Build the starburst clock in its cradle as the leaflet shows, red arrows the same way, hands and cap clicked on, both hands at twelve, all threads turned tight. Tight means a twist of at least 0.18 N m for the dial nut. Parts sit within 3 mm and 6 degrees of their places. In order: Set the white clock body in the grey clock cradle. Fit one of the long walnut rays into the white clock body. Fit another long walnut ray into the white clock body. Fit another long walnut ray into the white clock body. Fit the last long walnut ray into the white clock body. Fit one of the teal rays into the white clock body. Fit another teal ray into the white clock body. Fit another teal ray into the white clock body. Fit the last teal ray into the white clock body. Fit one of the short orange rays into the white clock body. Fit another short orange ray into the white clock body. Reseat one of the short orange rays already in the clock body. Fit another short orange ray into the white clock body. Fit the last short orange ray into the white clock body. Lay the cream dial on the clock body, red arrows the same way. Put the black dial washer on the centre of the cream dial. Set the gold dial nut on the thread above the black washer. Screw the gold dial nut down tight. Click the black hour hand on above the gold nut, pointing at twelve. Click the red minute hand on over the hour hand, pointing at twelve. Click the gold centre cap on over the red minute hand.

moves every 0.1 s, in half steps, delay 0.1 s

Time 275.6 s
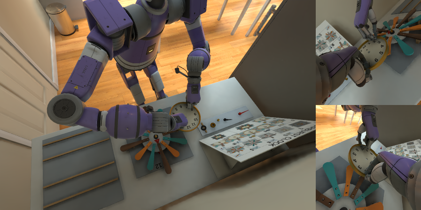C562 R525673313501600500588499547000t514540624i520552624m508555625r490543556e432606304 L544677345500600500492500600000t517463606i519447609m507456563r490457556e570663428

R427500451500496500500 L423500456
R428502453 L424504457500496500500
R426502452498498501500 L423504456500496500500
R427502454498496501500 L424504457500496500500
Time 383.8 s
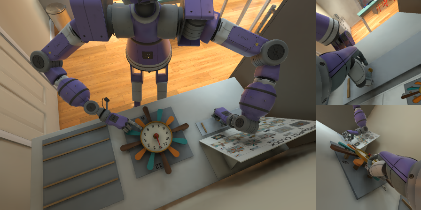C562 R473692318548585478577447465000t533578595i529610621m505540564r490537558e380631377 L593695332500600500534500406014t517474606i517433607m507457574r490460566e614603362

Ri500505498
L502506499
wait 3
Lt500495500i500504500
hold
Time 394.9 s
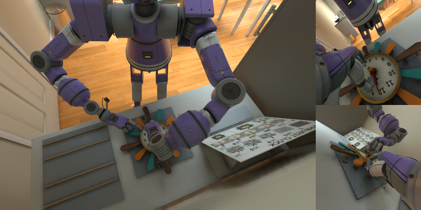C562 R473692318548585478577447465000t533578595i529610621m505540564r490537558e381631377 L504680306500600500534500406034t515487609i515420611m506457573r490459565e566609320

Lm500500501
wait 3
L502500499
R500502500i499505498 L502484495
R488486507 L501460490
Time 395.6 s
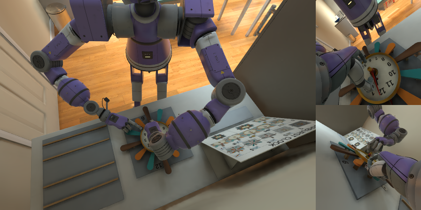C562 R473692318547585478578448465000t533578595i528610622m505540564r490537558e380631377 L504679306500600500534500406034t515487610i515419611m506457574r490460566e567609320

R475472512i500505498 L495446462
R465466515i501498500 L485446424
R451460523i501496501 L480448401e421474477
R436456529e471448559 L481454399e404474480
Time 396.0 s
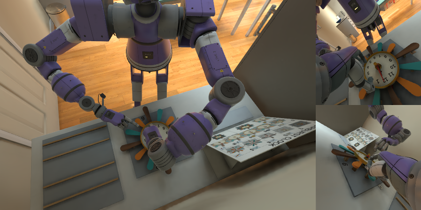C562 R465685321545587479578450463000t533578595i528611621m505540564r490537558e375621381 L502667292500600500534501406034t515487610i515419611m506457574r490460566e557603317

R439460529 L485462419
R458474523 L490480457
R473482513 L496492480
R480488509 L499496487
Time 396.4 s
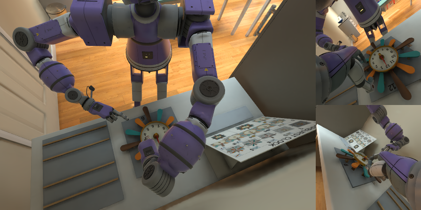C562 R455678326545587479579450464000t533578595i529610621m505540564r490537558e371612390 L500662280500600501534501406034t515487610i515419611m506457574r490460566e543601315

R478488510 L499496487
R476488511 L498496488
R476488511 L497496490
R479488512 L497494490
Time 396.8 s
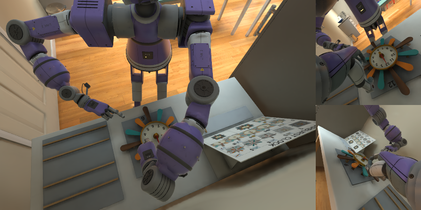C562 R450675328545587479579450464000t533578595i529610621m505540564r490537558e369605391 L500661278500600500534500406034t515487610i515419611m506457574r490460566e539601315

R479488512 L499496489
R477486513 L499498494
R476486511
R476486511
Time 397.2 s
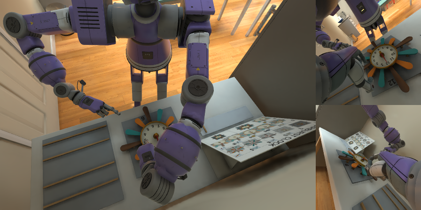C562 R445672331545587479579450464000t533578595i529610621m505540564r490537558e369602397 L500660276500600500534500406034t515487610i515419611m506457574r490460566e536601315

R483490507
hold
hold
hold
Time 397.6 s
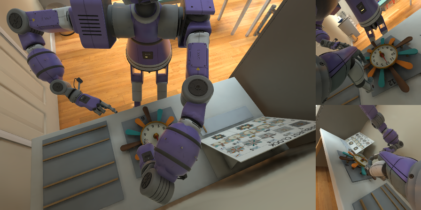C562 R443671332545587479579450464000t533578595i529610621m505540564r490537558e369602401 L500660276500600500534500406034t515487610i515419611m506457574r490460566e536601315

hold
hold
L498498501
hold
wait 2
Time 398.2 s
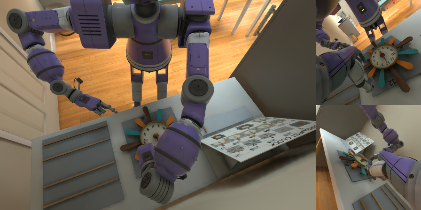C562 R443671332545587479579450463000t533578595i529610621m505540564r490537558e369602400 L499660276500600500534500406034t515487610i515419611m506457574r490460566e536601315

Rt500499501
Rt499489512i498499501m500499508r500499503
Rt495460529i495497502m500506534r500498522
Rt489432530i494496503m499531555r498517552
Rt486430518i494496503m498564550r497551560
Rt486445501i497497501m499560527r498565540
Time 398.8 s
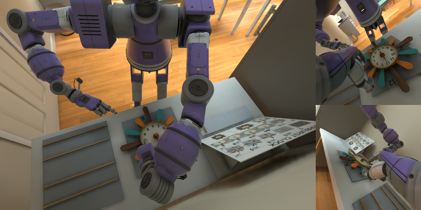C562 R443671332545587479579450463036t526530626i523608623m504554611r489540597e369602400 L499660276500600500534500406034t515487610i515419611m506457574r490460566e536601315

Rt491470495r499550513
Rm500514499
Rr500512498
hold
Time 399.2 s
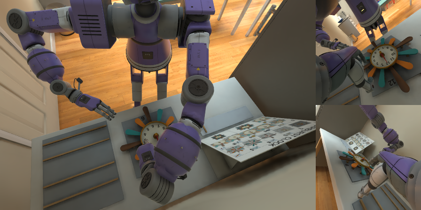C562 R443671332545587479579450464096t515489623i521605624m504605626r488600623e369602400 L499660276500600500534500406034t515487610i515419611m506457574r490460566e536601315

hold
hold
hold
hold
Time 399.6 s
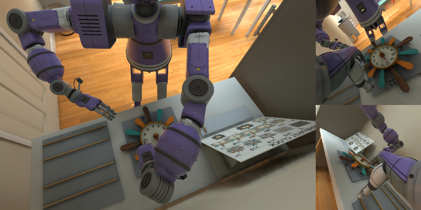C562 R443671332545587479579450464096t515488623i521605624m504607625r488606622e369602400 L499660276500600500534500406034t515487610i515419611m506457574r490460566e536601315

hold
hold
hold
hold
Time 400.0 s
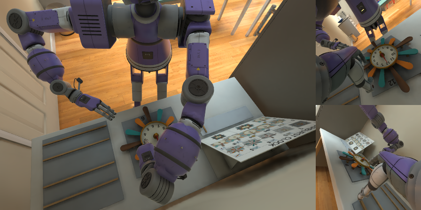C562 R443671332545587479579450463096t515488623i521605624m504607625r488606622e369602400 L499660276500600500534500406034t515487610i515419611m506457574r490460566e536601315

hold
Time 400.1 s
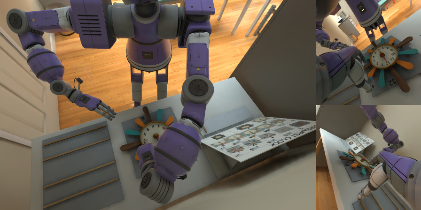C562 R443671332545587479579450463096t515488623i521605624m504607625r488606622e369602400 L499660276500600500534500406034t515487610i515419611m506457574r490460566e536601315

hold
hold
hold
hold
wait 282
done
